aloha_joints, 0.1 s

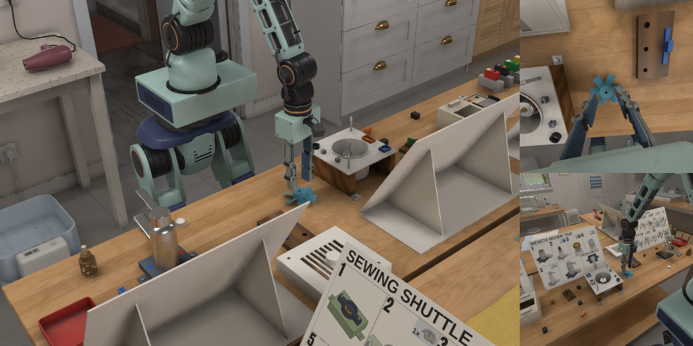R joints -1 29 5 121 -4 30 -1, 437 38 66, 0 0 -100, 18 -98 0, 43. Torso joints 419. Base. Camera 1465 -778 921, -70 48 -54, 59 81 -5
[-0.022, 0.506, 0.082, 2.113, -0.074, 0.526, -0.020, 0.31, 0.419, 0.000, 0.000, 0.000]

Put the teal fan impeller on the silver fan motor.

[-0.025, 0.516, 0.080, 2.112, -0.076, 0.517, -0.017, 0.31, 0.418, 0.000, 0.000, 0.000]
